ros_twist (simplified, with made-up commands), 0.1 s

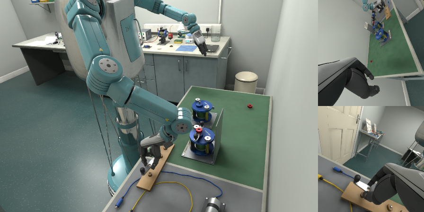R 271 -485 65, -11 -29 -95, -94 35 0, 7, tips 15 30 124, 16 59 125, 6 45 63. L 459 297 210, 31 14 -94, -42 91 0, 11, tips 16 -28 124, 16 -65 125, 6 -43 74. Base. Camera 459 -999 656, -20 82 -53, 98 18 -9

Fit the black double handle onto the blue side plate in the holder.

right_twist: {linear: {x: 0.036, y: 0.071, z: 0.063}, angular: {x: -0.01, y: -0.01, z: -0.70}}
right_gripper: {position: 0.000}
right_thumb: {thumb_x: 0.000, thumb_y: 0.000, thumb_z: 0.000}
right_index: {index_x: 0.000, index_y: 0.000, index_z: 0.000}
right_middle: {middle_x: 0.000, middle_y: 0.000, middle_z: 0.000}
left_twist: {linear: {x: 0.000, y: 0.000, z: 0.000}, angular: {x: 0.00, y: 0.00, z: 0.00}}
left_gripper: {position: 0.011}
left_thumb: {thumb_x: 0.000, thumb_y: 0.000, thumb_z: 0.000}
left_index: {index_x: 0.000, index_y: 0.000, index_z: 0.000}
left_middle: {middle_x: 0.000, middle_y: 0.000, middle_z: 0.000}
cmd_vel: {linear: {x: 0.000, y: 0.000}, angular: {z: 0.00}}
